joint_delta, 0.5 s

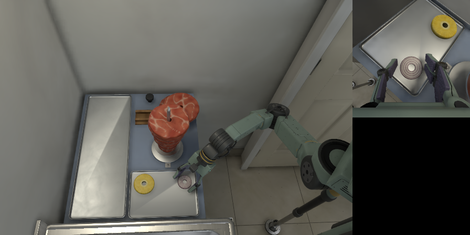R joints 49 63 -85 135 -111 77 -4, 583 250 28, 15 56 -81, 99 -11 11, 66. Torso joints 607. Base. Camera 388 591 1089, 33 -43 -84, -75 -66 4

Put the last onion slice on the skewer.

R500501501500501500500484 B500500500
